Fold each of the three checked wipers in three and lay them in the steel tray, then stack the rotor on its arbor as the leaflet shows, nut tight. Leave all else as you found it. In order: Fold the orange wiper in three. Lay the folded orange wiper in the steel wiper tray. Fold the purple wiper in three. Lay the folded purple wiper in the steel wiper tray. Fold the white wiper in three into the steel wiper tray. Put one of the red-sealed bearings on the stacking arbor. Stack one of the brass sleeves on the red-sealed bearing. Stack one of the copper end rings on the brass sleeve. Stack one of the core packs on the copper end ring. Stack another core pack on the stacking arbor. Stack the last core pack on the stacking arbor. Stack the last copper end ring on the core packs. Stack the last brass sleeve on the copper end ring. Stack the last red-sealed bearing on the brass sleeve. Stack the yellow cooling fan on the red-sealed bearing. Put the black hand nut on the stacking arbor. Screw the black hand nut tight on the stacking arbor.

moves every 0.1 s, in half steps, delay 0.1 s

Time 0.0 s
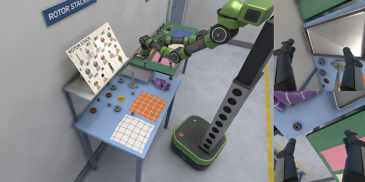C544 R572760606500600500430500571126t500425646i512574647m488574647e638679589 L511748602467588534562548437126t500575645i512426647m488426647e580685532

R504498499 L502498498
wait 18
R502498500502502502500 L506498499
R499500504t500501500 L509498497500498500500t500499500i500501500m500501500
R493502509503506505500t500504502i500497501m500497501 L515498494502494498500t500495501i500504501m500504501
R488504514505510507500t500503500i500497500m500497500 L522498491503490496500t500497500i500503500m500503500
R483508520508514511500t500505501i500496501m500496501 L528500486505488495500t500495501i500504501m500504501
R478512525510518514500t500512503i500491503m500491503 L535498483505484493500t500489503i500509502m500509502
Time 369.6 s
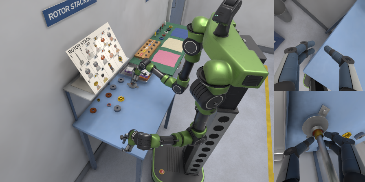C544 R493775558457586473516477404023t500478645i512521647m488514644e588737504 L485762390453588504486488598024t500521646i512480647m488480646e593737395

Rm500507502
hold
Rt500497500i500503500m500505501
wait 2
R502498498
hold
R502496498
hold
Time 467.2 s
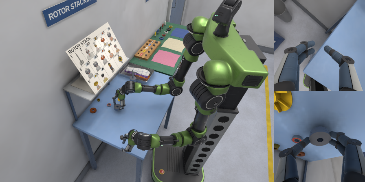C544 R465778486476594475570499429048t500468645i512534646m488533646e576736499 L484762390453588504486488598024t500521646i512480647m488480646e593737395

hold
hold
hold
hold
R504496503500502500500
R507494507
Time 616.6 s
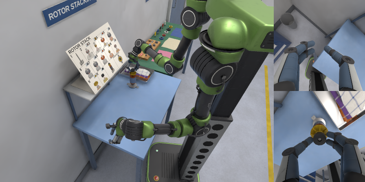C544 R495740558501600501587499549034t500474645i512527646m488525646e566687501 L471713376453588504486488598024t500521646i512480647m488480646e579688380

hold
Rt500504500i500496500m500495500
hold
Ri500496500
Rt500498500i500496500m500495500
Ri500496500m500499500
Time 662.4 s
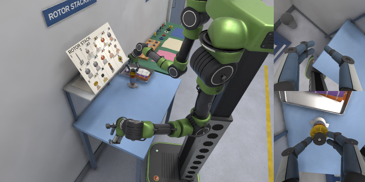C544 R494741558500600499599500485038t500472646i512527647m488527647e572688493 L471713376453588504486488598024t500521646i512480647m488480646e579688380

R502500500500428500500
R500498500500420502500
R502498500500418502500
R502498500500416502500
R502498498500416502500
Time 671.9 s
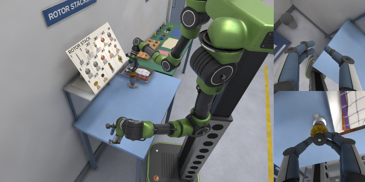C544 R494741558501600498567501575028t500476645i512521647m488521646e562685506 L471713376453588504486488598024t500521646i512480647m488480646e579688380

R502498498502578500500
R502498498502582500500
R502498498502582502500
R502500498500584502500
R502498498500584502500
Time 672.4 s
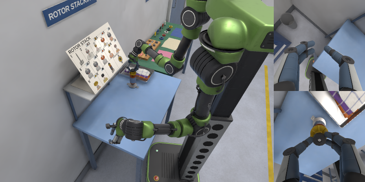C544 R494741558501600499595500532028t500476645i512521647m488521647e567687499 L471713376453588504486488598024t500521646i512480647m488480646e579688380

R502498498500582500500
R502498498502562500500
hold
hold
hold
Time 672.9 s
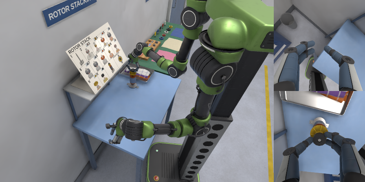C544 R494741558500600498599500484028t500476645i512521647m488521647e571688493 L471713376453588504486488598024t500521646i512480647m488480646e579688380

R502498498500502500500
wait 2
Rt500504499i500498499m500497499
Rt500501500i500499500m500499500
Rt500499500i500501500m500501500
Rt500497500i500503500m500503500
Rt500497500i500504500m500504500
hold
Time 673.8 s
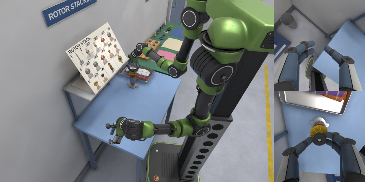C544 R495741558500600499598500482031t500474646i512523647m488523647e572688493 L471713376453588504486488598024t500521646i512480647m488480646e579688380

Ri500503500m500503500
hold
Ri500501500
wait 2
R502498500500490500500
R502500500500466500500
R502500500500442500500
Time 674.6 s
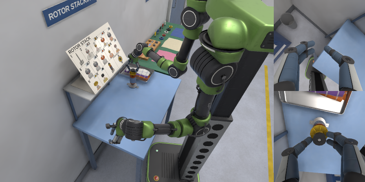C544 R495741558500600499599500483037t500472646i512527647m488527647e572688493 L471713376453588504486488598024t500521646i512480647m488480646e579688380

R502500498500426500500
R500496500500420502500
R500498500500418502500
R500496500500418502500
R502498498500418502500
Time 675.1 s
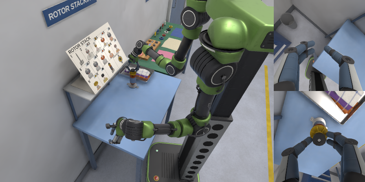C544 R495741558501600499595500530037t500472646i512527647m488527647e568687498 L471713376453588504486488598024t500521646i512480647m488480646e579688380

R502498498500416502500
R502498498498426500500
R502496500498450500500
hold
R502498498
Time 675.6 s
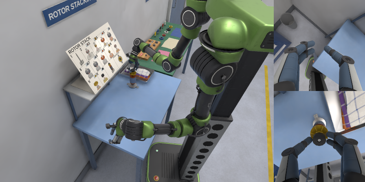C544 R495741558500600499567500574037t500472646i512527647m488527647e562685505 L471713376453588504486488598024t500521646i512480647m488480646e579688380

hold
hold
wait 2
Rt500505500i500495500m500494500
hold
Rt500505500i500495500
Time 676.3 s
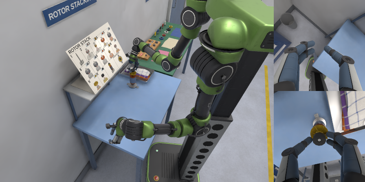C544 R495741558501600499565501576036t500473646i512526647m488526647e561685506 L471713376453588504486488598024t500521646i512480647m488480646e579688380

Rt500500499i500495500m500494500
Rt500499500i500498500m500499500
Rt500505499i500497499m500497499
Rt500509498i500495498m500495498
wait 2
Rt500508498
hold
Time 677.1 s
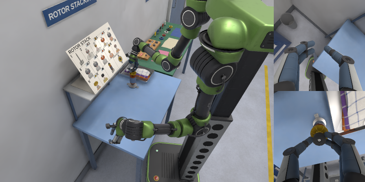C544 R495741558501600499565501576028t500476646i512521646m488521647e561685506 L471713376453588504486488598024t500521646i512480647m488480646e579688380

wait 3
R502498500500510500500
R502498500500534500500
R502498500500558500500
R502498498502572500500
R502498498502580500500
R500498498500582500500
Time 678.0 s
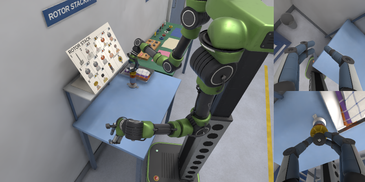C544 R495741558501600499581500558028t500476646i512521646m488521647e564686503 L471713376453588504486488598024t500521646i512480647m488480646e579688380

R500498498500584500500
R502498498500584502500
R502498498502582502500
R502498498502572502500
R502498498502548500500
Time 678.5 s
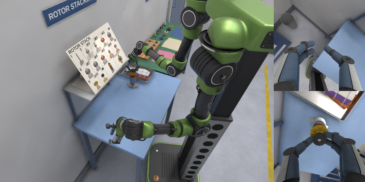C544 R494741558500600498600500504028t500476646i512521646m488521647e570688496 L471713376453588504486488598024t500521646i512480647m488480646e579688380

R502498498500526500500
hold
hold
hold
Rt500506498i500496499
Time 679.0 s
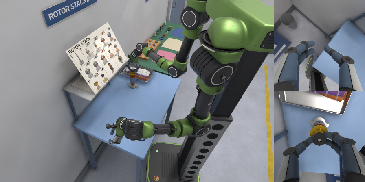C544 R495741558500600498598500482029t500475645i512522646m488522647e572688493 L471713376453588504486488598024t500521646i512480647m488480646e579688380

Rt500503499i500498499m500498499
Rt500499500i500501500m500501500
Rt500498500i500502500m500502500
Rt500497500i500503500m500503500
Rt500497500i500504500m500504500
Ri500503500m500503500
Rm500503500
hold
Rt500501500m500501500
hold
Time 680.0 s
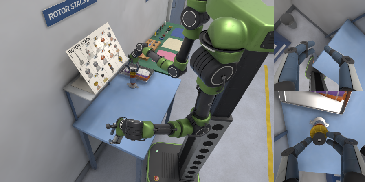C544 R495741558500600498598500482037t500472646i512526647m488527647e572688493 L471713376453588504486488598024t500521646i512480647m488480646e579688380

hold
R502498500500490500500
R502498500500466500500
R502498500500442500500
R502500500500426500500
R500498500500420502500
R500498500500418502500
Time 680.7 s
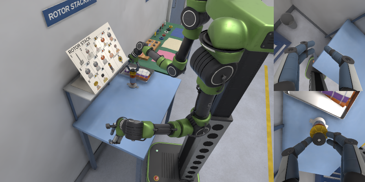C544 R495741558501600499600499508037t500473646i512526647m488527647e570688496 L471713376453588504486488598024t500521646i512480647m488480646e579688380

R500496500500418502500
R502498498500418502500
R502498500500418500500
R502498498498426500500
R500498498498450500500
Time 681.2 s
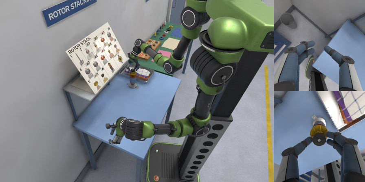C544 R495741558501600500580500561037t500473646i512526647m488527647e564686503 L471713376453588504486488598024t500521646i512480647m488480646e579688380

hold
R502498498
hold
hold
hold
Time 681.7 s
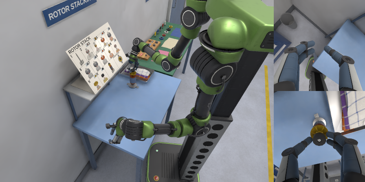C544 R495741558501600499564500576037t500473646i512526647m488527647e561685506 L471713376453588504486488598024t500521646i512480647m488480646e579688380

hold
Rt500505500i500495500m500495500
hold
Rt500505500i500495500m500494500
Rt500499500i500495500m500494500
Ri500499500m500498500
Rt500505499i500498499m500497499
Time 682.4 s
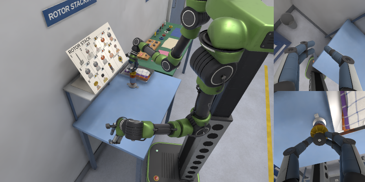C544 R494741558501600499565500576030t500475646i512522647m488522647e561685506 L471713376453588504486488598024t500521646i512480647m488480646e579688380

Rt500509497i500496498m500495498
Rt500509497i500495498
hold
Rt500508498
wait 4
R502498500500510500500
R502498500500534500500
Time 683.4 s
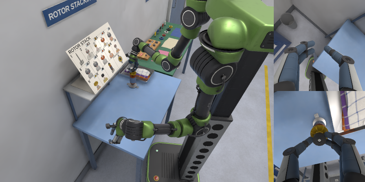C544 R495741558501600499565500576028t500476645i512521646m488521647e561685506 L471713376453588504486488598024t500521646i512480647m488480646e579688380

R502498500500558500500
R502498498500572500500
R502498498500580500500
R502498498502582500500
R502498498502582502500
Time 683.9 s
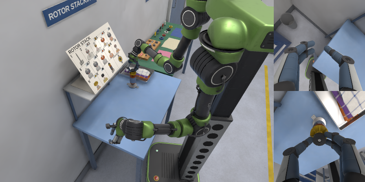C544 R495741558501600498590500543028t500476645i512521646m488521647e565687502 L471713376453588504486488598024t500521646i512480647m488480646e579688380

R502498498502582502500
R502498498500584502500
R502498498500574500500
R502498498500550500500
hold
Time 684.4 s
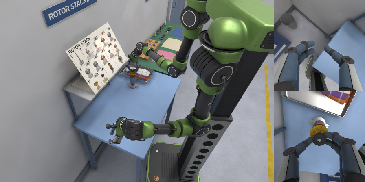C544 R495741558500600498599500489028t500476645i512521646m488521647e571688495 L471713376453588504486488598024t500521646i512480647m488480646e579688380

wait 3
Rt500507498i500496499
Rt500503500i500498500m500498500
Rt500499500i500501500m500501500
Rt500498500i500502500m500502500
Rt500497500i500503500m500503500
Ri500503500m500503500
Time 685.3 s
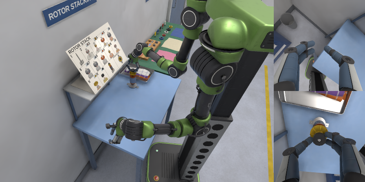C544 R495741558500600498598500483031t500474646i512522646m488522647e571688493 L471713376453588504486488598024t500521646i512480647m488480646e579688380

hold
Ri500502500m500503500
hold
hold
Ri500501500
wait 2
R502498500500490500500
R502498500500466500500
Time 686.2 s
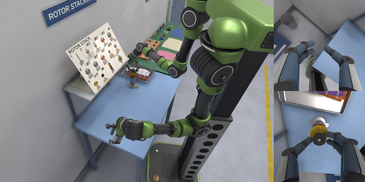C544 R495741558500600498598500483037t500472646i512527647m488527647e571688493 L471713376453588504486488598024t500521646i512480647m488480646e579688380

R502500500500444500500
R500498500500428500500
R500498500500420502500
R502498500500418502500
R500498500500416502500
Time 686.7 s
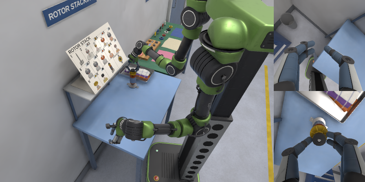C544 R495741558501600499597499524037t500472646i512527647m488527647e568688497 L471713376453588504486488598024t500521646i512480647m488480646e579688380

R500498498500416502500
R500498498498416500500
R502498498498426500500
R502496498498450500500
hold
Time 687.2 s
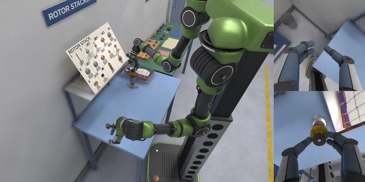C544 R494741558501600499569500572037t500472646i512527647m488527647e563686505 L471713376453588504486488598024t500521646i512480647m488480646e579688380

hold
R502498500
hold
hold
hold
Rt500505500i500495500m500494500
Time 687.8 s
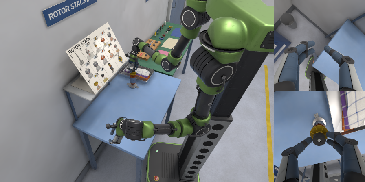C544 R495741558501600499564500577037t500472646i512527647m488527647e561685507 L471713376453588504486488598024t500521646i512480647m488480646e579688380

hold
Rt500505500i500495500m500494500
Rt500500499i500495500m500494500
Ri500495500m500499499
Rt500503499i500499500m500497499
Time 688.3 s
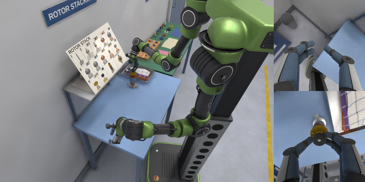C544 R494741558502600499564500577030t500474646i512521647m488521647e561685507 L471713376453588504486488598024t500521646i512480647m488480646e579688380

Rt500508498i500497498m500495498
Rt500508499i500498499
Rm500496499
hold
Ri500497499
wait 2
Rt500507498m500495499
hold
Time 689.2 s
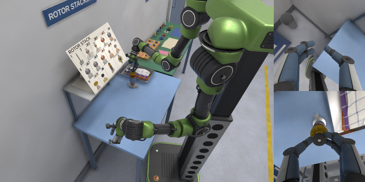C544 R494741558501600499564500577028t500476646i512521646m488521647e561685507 L471713376453588504486488598024t500521646i512480647m488480646e579688380

hold
R502498498500510500500i500496499m500495498
R504498499500534500500
R502498498500558500500t500507498m500494498
R502498498500574500500t500508498
R502498498502580500500
R502498498502582500500
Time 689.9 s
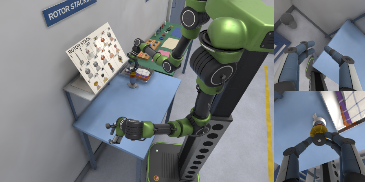C544 R494741558502600498581500558028t500476646i512521646m488521647e564686503 L471713376453588504486488598024t500521646i512480647m488480646e579688380

R502498498502584500500
R502498498500584502500
R502498498500584502500
R502498498500574502500
R502498498502550500500
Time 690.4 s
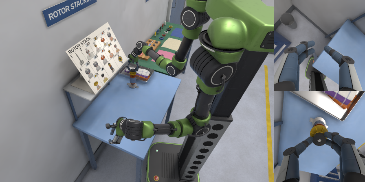C544 R495741558501600498600499504028t500476646i512521646m488521647e569688496 L471713376453588504486488598024t500521646i512480647m488480646e579688380

R502498498502526500500
hold
hold
hold
Rt500507498m500495499
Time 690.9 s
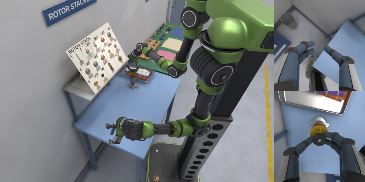C544 R495741558500600498598500483028t500476646i512521646m488521647e571688494 L471713376453588504486488598024t500521646i512480647m488480646e579688380

Rt500503499i500498499m500498499
Rt500499500i500501500m500501500
Rt500498500i500502500m500502500
Rt500497500i500503500m500503500
Rt500497500i500504500m500503500
Ri500503500
Rt500499500i500502500m500503500
Rm500502500
Rt500501500i500501500
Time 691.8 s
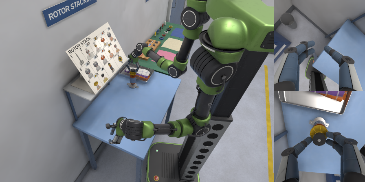C544 R495741558500600498598500483037t500472646i512526647m488526647e571688493 L471713376453588504486488598024t500521646i512480647m488480646e579688380

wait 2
R502498500500490500500
R502498500500466500500
R502500500500442500500
R500498500500426500500
R500498500500420502500
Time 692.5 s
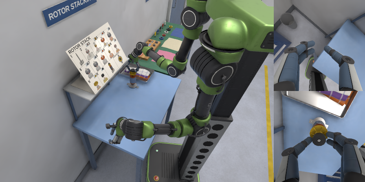C544 R495741558501600498600499502037t500472646i512526647m488527647e570688495 L471713376453588504486488598024t500521646i512480647m488480646e579688380

R502498498500418502500
R500498498500418502500
R500498498500418502500
R500498500498418500500
R502498500498426500500
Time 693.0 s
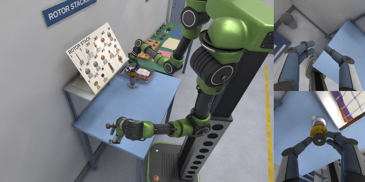C544 R495742558501600499583500556037t500472646i512526647m488527647e565687502 L471713376453588504486488598024t500521646i512480647m488480646e579688380

R502496498498450500500
hold
hold
R502498498
hold
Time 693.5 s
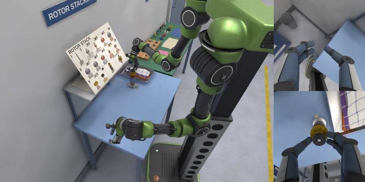C544 R495741558501600499564500577037t500472646i512526647m488527647e561685506 L471713376453588504486488598024t500521646i512480647m488480646e579688380

hold
hold
Rt500506500i500495500m500494500
hold
Rt500506500i500495500
Rt500500499i500495500m500494500
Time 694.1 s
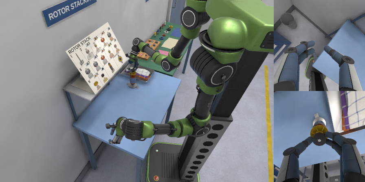C544 R494741558501600499564500577030t500475646i512523647m488522647e561685506 L471713376453588504486488598024t500521646i512480647m488480646e579688380

Rt500503499i500499500m500498499
Rt500507498i500497499m500496499
Rt500510497i500496498m500495498
hold
hold
Rt500508498
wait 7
R502498500500510500500
R502498500500534500500
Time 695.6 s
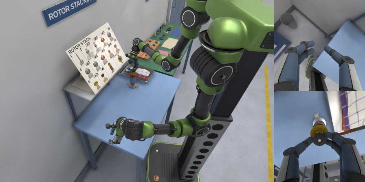C544 R494742558501600499565500576028t500476645i512522646m488521647e561685506 L471713376453588504486488598024t500521646i512480647m488480646e579688380

R500498498500556500500
R500498498502572500500
R502498498502580500500
R502498500500582500500
R502498498500584502500
